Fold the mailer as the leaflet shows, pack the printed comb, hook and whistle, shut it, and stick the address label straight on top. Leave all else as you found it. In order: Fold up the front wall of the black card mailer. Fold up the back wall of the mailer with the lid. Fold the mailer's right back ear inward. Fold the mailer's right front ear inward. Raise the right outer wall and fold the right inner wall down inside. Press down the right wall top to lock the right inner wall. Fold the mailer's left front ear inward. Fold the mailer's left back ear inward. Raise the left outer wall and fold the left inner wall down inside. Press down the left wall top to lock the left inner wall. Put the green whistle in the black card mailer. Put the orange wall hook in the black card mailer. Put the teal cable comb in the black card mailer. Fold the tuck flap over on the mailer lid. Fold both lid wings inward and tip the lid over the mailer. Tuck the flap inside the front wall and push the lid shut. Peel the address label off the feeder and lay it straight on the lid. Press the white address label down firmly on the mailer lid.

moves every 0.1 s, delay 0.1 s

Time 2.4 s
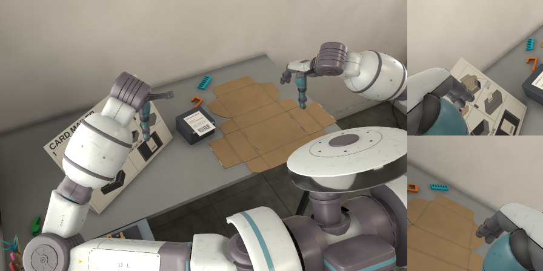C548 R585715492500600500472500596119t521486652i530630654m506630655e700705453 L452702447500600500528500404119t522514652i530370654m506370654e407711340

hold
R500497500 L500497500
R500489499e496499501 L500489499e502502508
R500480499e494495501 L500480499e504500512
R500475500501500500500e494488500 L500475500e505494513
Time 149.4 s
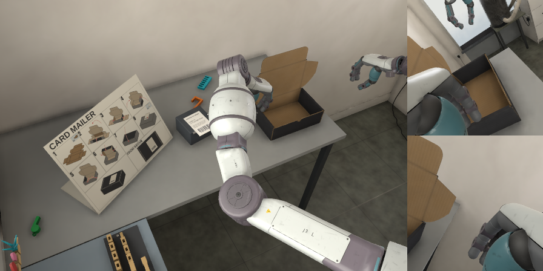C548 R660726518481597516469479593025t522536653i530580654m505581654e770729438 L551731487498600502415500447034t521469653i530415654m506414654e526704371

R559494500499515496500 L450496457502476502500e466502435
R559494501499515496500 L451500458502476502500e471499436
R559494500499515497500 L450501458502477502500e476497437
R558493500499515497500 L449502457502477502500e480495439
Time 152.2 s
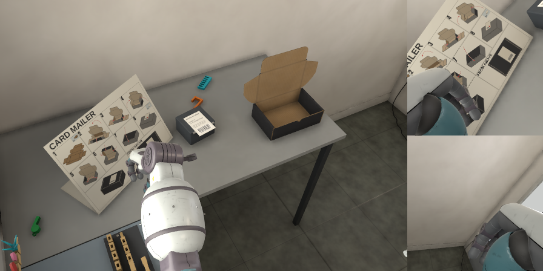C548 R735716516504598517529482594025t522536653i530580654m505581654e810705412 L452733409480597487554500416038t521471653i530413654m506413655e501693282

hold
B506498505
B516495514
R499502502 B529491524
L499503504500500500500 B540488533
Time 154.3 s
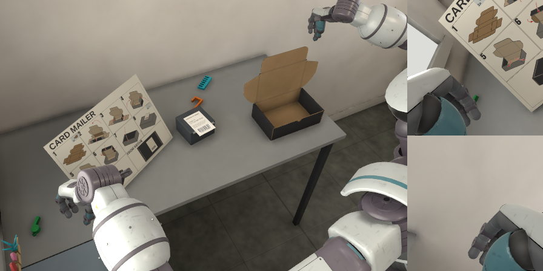C548 R627716588497598518490482598025t522536653i530580654m505581654e737705523 L408732381486597481582500443038t521471653i530413654m506413655e502693283

hold
hold
hold
L500500499
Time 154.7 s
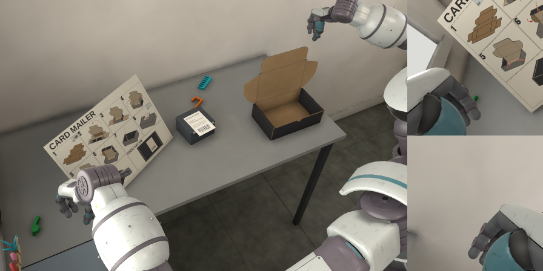C548 R627716589498598517490482598025t522536653i530580654m505581654e736705523 L408733381486597480582500443038t521471653i530413654m506413655e502693283

hold
hold
L488503503500498500500
L471508507500496500500
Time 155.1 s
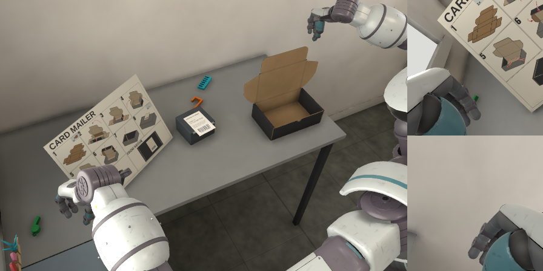C548 R627716589498598517490482598025t522536653i530580654m505581654e736705523 L406733381486597480583500444038t521471653i530413654m506413655e502693284

L461512510500494499500
L458514511501494499500
L458513510501495500500
L459511509500496501500
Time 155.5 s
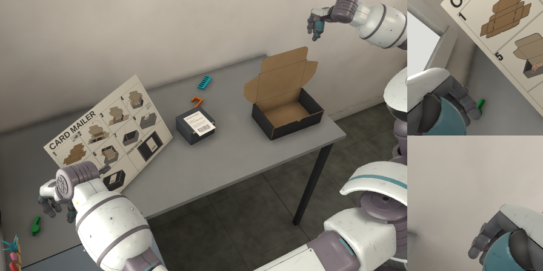C548 R626717589498598517490482598025t522536653i530580654m505581654e736705523 L389739386490598481587499451038t521471653i530413654m506413655e495699300

L459509509e486505539
L458510510e487503541
L457510510
L458511511
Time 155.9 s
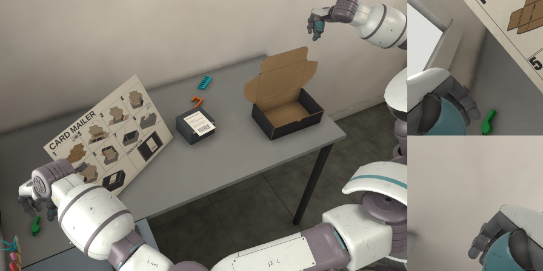C548 R627717589498598517490482598025t522536653i530580654m505581654e736705523 L372743390491598480588499452038t521471653i530413654m506413655e489701319

L471507508
L488502503
L498499499
hold
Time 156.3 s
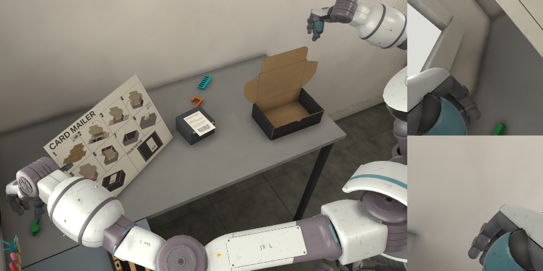C548 R626717589498598517490482598025t522536653i530580654m505581654e736705523 L364744392490597480588499452038t521471653i530413654m506413655e487701328

hold
hold
L499501501
hold
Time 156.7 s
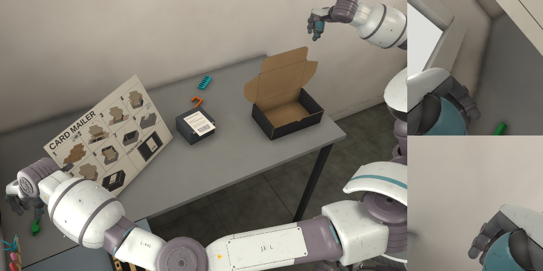C548 R626717589498598517490482598025t522536653i530580654m505581654e736705523 L364745392489597480588500452038t521471653i530413654m506413655e487701328

L500500500
hold
hold
L499512502500499500500t500502500i500498500m500498500
L498523503501499500500t500505500i500495500m500495500
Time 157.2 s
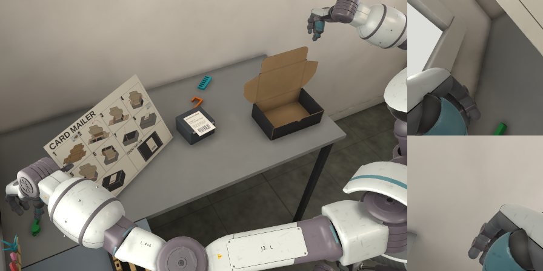C548 R627716589498598517490482598025t522536653i530580654m505581654e736705523 L364746393489597480588500453038t521471653i530413654m506413655e487702329

L498530503
L497528502
L497528501
L496525501
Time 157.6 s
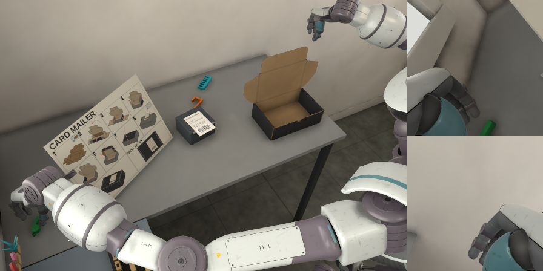C548 R626716589498598517490482598025t522536653i530580654m505581654e736705523 L363758394490598481588500453047t521476653i530408654m506408655e488707331

L497516500500499500500
hold
hold
Lt500497500i500501500m500502499
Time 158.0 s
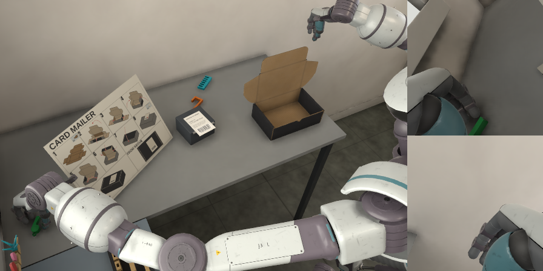C548 R626716589498598517490482598025t522536653i530580654m505581654e736705523 L362762394490598481589500454047t521476653i530408654m506408655e488708333

Lt500494500i500504500m500506499
Lm500505500
Lt500496500i500504500m500504500
Lt500497500i500504500m500504500
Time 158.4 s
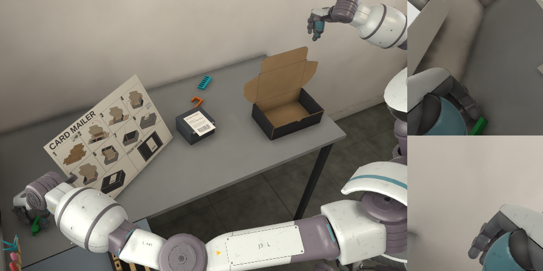C548 R627717589498598517490482598025t522536653i530580654m505581654e736705523 L362762394490598481589500454037t521470653i530412654m506413654e488708333

Lt500497500i500504500m500505500
Lt500497500i500504500
Lt500496500i500504500m500504500
Lt500496500i500504500m500504500
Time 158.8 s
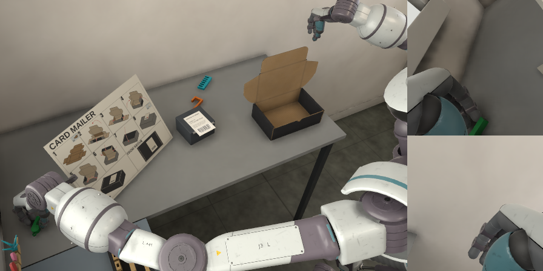C548 R627716589498598517490482598025t522536653i530580654m505581654e736705523 L362762394490598481589500454028t522467653i530417654m506419654e488708333

Lt500496500i500504500m500504500
Lt500496500i500504500m500504500
Lt500496500i500504500m500504500
Lt500496500i500504500m500504500
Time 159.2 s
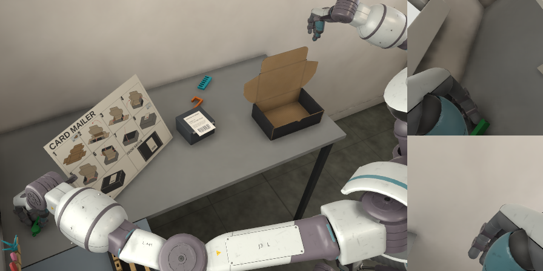C548 R627716589498598517490482598025t522536653i530580654m505581654e736705523 L362762394490598481589500454018t522462653i530422654m506424654e488708333

Lt500496500i500504500m500505500
Lt499496500i500504500m500505500
Lt499496500i500504500m500505500
Lt500496500i500504500m500505500
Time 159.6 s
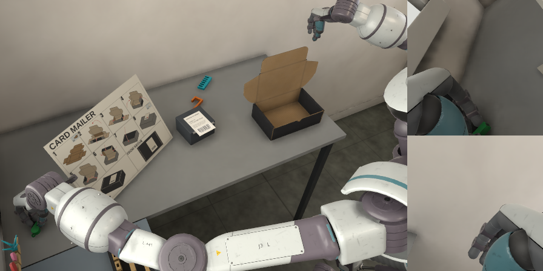C548 R627716589498598517490482598025t522536653i530580654m505581654e736705523 L362762394490598481589500454008t521457653i530427654m506430654e488708333

Lt500495500i500505500m500505500
Lt500498500i500501500m500500499
Lt501494498i500503499m500501499
Lt501489496i500505497m500502498
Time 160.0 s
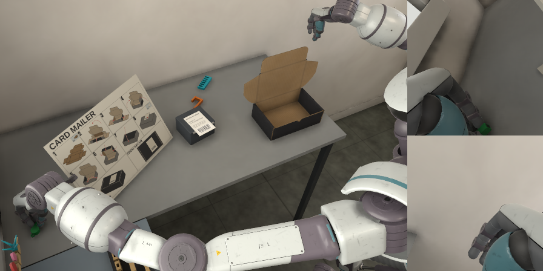C548 R627716589498598517490482598025t522536653i530580654m505581654e736705523 L362762394490598481589500454006t521456654i530428655m506431654e488708333

Lt501488496i500507497
Li500508497m500504498
hold
hold
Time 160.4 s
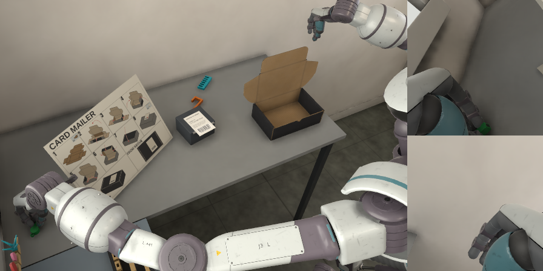C548 R627716589498598517490482598025t522536653i530580654m505581654e736705523 L362762394490598481589500454004t521455653i530429654m505432654e488708333

Lm501504499
hold
hold
hold
L509482498e501491482
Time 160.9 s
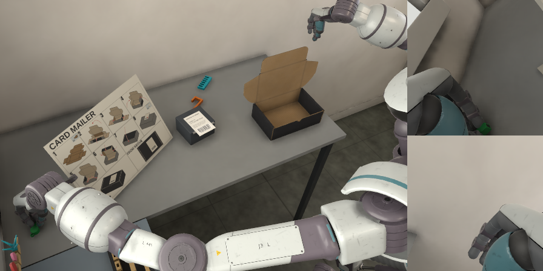C548 R627716589498598517490482598025t522536653i530580654m505581654e736705523 L362762394490598481589500454004t521455653i530429654m506432654e488708333

L518465495
L529461489
L537469486
L540474483
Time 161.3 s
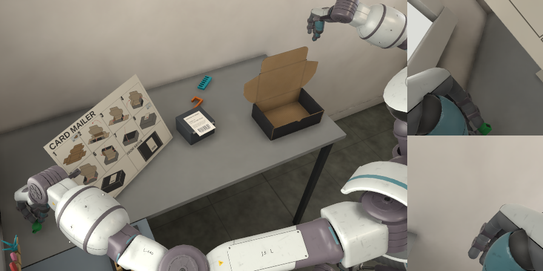C548 R627716589497598517490482598025t522536653i530580654m505581654e736705523 L371750391489597480589501454003t521454653i530429654m506433654e490704316

L541476483
L542476484
L543476486501501499500e516485458
L551478496501507499500e518482458
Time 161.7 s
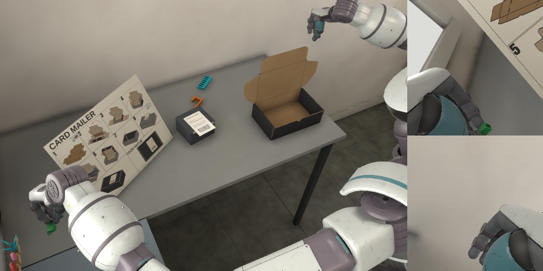C548 R626717589497598517490482598025t522536653i530580654m505581654e737705523 L388740384489597481589501454003t521454653i530429654m506433654e496699296

L560481506500513498500
L565483512500517498500
L565483515500517498500
L564485520500517498500
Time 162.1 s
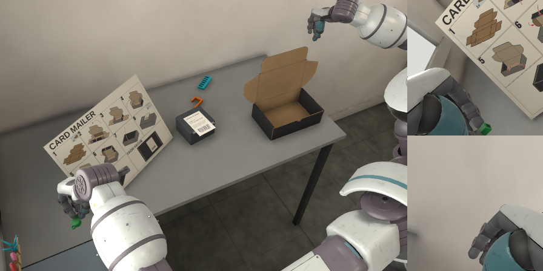C548 R627716589497598517490482598025t522536653i530580654m505581654e736705523 L413732386485597483578501437003t521454653i530429654m506433654e504692281

L563489525500518498500
L561493531500518499500
L558494535500518499500
L557495538500518498500t502489497i499507498m500502499e496498505
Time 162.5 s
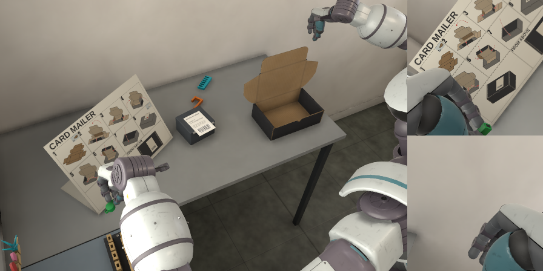C548 R627716589498598517490482598025t522536653i530580654m505581654e736705523 L439728396481597487560501420003t521454653i530429654m506433654e506690277

L557496538500518498500e494501509
L556497540501518499500e492506512
L555499542501518499500e488509520
L553499543500518499500e485512526
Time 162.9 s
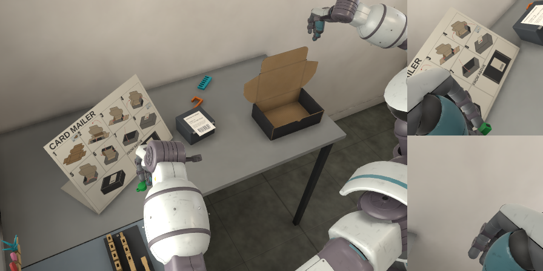C548 R627717589498598517490482598025t522536653i530580654m505581654e736705523 L463727412479597492537500407002t521454653i530429655m506433654e503692282

L553499544500517499500e484512529
L552501544500517499500e483513534
L552500544500518499500e482513538
L552501544500518499500e483515542
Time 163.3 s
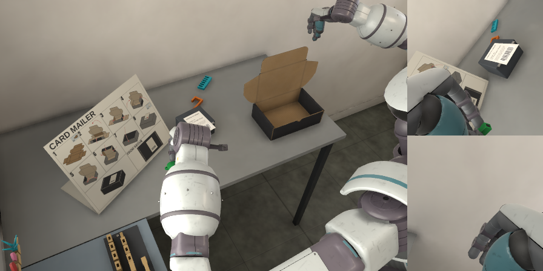C548 R627717589498598517490482598025t522536653i530580654m505581654e736705523 L486726430478597497512500401002t521454653i530429655m506433654e496698297

L551500544501517499500e484514544
L550502545501517499500e485514548
L550504545500518499500e486513551
L550504545500518499500
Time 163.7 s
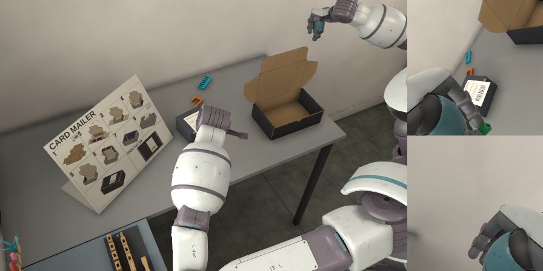C548 R627717589498598517490482598025t522536653i530580654m505581654e736705523 L508727449478598503487500401002t521454653i530429655m506433654e490703318

L549505545500517499500
L549506545500517500500m500503499
L549506545501517500500t500495498
L550506545501517499500t499503502i500499501m500500501e501510559
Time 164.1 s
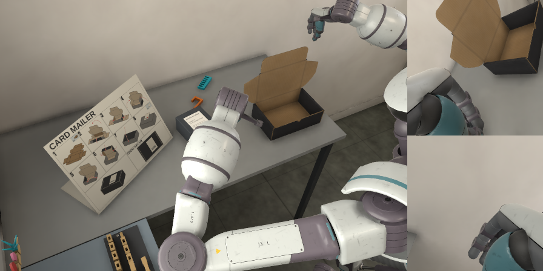C548 R627716589498598517490482598025t522536653i530580654m505581654e736705523 L530729468479598508462499408000t522448651i530433653m506436653e488710343

L550506544501518499500t499502502i500501501m500500502e504507560
L552505542501518500500t500500502i500502501e507507560
L553506540500517500500t500500501m500499500e510507559
L554504538500517500500t501495498i500503499m500502499
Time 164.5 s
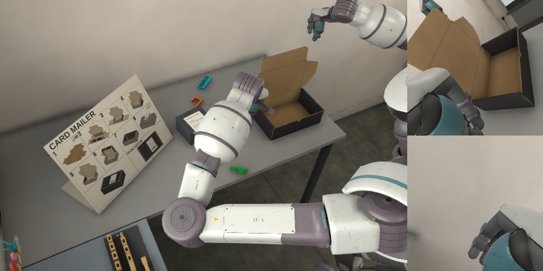C548 R627717589498598517490482598025t522536653i530580654m505581654e736705523 L549732484482598512442500419000t521450653i530433655m506436655e490712363

L539503525501512499500t501492497i500505498
L517501509501505499500t501488496i500508497m500504499
Lt500495499i500504499m500501500
Lt500498499i500502499
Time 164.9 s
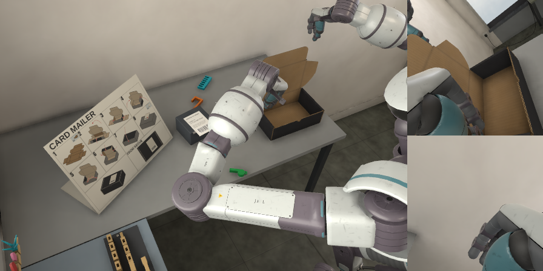C548 R627717589498598517490483598025t522536653i530580654m505581654e736705523 L566733495485598515429500430000t521447653i530434655m506437654e494714380

L493501488499496499500t500500499i500500499m500498500
L481503468498489498500t500509500i500492500m500491500
L470503452498483497500t500518501i500483501m499479503
L465502445498481497500t500519501i500483501m500486500
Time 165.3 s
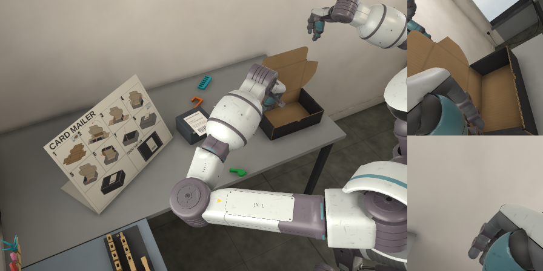C548 R627717590497598517490483598025t522536653i530580654m505581654e737705523 L560734486485598512436500423002t521452653i530429654m506431654e491714366

L465503444498481496500t500513500m500488500e493495431
L466503446498482496500e497492430
L467506447497482496500m500496500e501492429
L467508447498482496500e506490427
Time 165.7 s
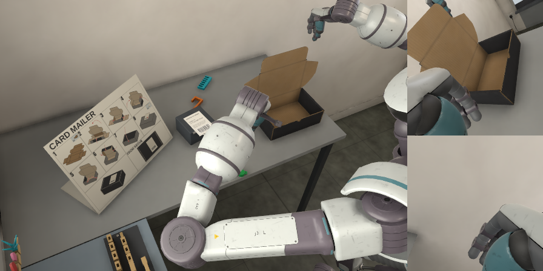C548 R626716589497598517490482598025t522536653i530580654m505581654e737705523 L545735462488599506460501408033t521468653i530415655m506416655e489712335

L469518450498483496500
L473532456499485497500
L481533470499489498500
L492518487
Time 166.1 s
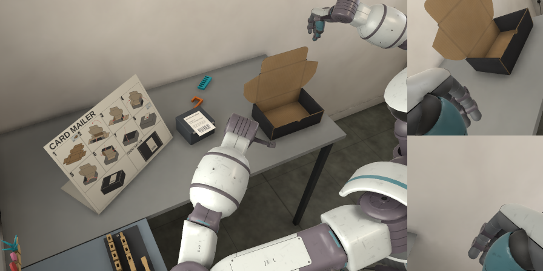C548 R627716589497598517490482598025t522536653i530580654m505581654e737705523 L533745442493600502483501401033t521469653i530415655m506415655e494711308

hold
L500500501
hold
L499505499500499500500
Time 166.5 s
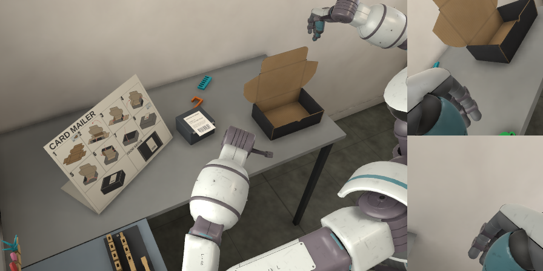C548 R627717589498598517490483598025t522536653i530580654m505581654e736705523 L531747441493600501485500401033t521469653i530415655m506415655e494711307

L499515499499497499500
L499523499499496499500
L500526499499496499500
L500525499500497500500
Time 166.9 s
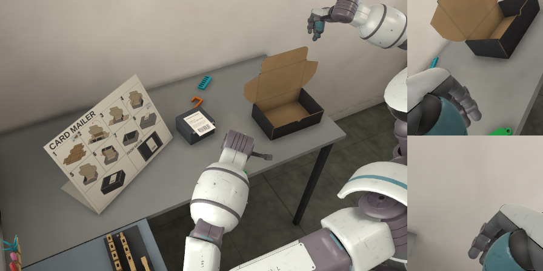C548 R627717589498598517490482598025t522536653i530580654m505581654e736705523 L531754440494600500489500401033t521469653i530415655m506415655e495714306

L500525499
L500519500e502503497
L500510500500500500500
hold
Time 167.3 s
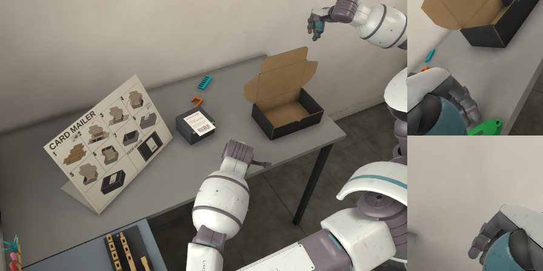C548 R627716589498598517490482598025t522536653i530580654m505581654e736705523 L531763440494600500491500400033t521469653i530415655m506415655e496716305

L500500500
Lt500497501i500506500m500504500
Lt500495500i500507499m500505499
Lt500495500i500507499m500505500
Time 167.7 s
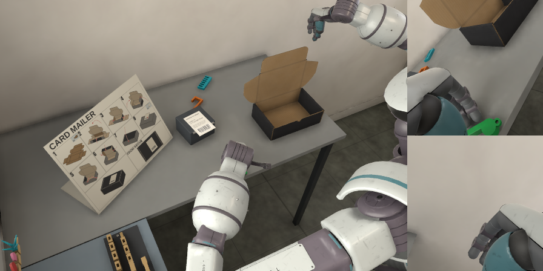C548 R627716589498598517490482598025t522536653i530580654m505581654e737705523 L531763440495600500491500400027t521467654i530420655m506418654e496716305

Lt500494500i500506500m500505500
Lm500504500
Lt500496500i500505500m500505500
Lt500495500i500506500m500505500
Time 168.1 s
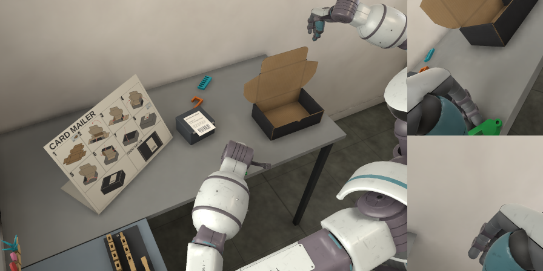C548 R627716589498598517490482598025t522536653i530580654m505581654e737705523 L531763440495600500491500400016t521461654i530426655m506424654e496716305

Lt500495500i500506500m500505500
Lt500495500i500506500m500505500
Lm500505500
Lm500501500
